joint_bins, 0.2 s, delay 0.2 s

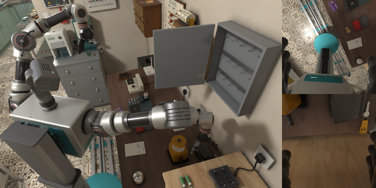R joints 6 116 -54 104 103 -52 56, 248 -769 908, -18 -10 -98, 50 -87 0, 126, tips 0 -75 145, 23 74 147, 0 74 146, -23 74 147. L joints 149 1 -130 58 -24 101 -49, 484 -8 1392, 0 0 -100, 0 -100 0, 126, tips 0 76 145, 23 -74 147, 0 -74 147, -23 -74 147. Torso joints 707. Base. Camera -380 -640 1861, 71 27 -65, 28 -96 -8

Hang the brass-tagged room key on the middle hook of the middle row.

126 116 131 109 128 123 118 209 128 133 128 128 123 128 128 123 128 128 124 127 128 128 128 128 128 128 128 255 128 128 128 128 128 128 128 128 128 128 128 128 128 128 128 128
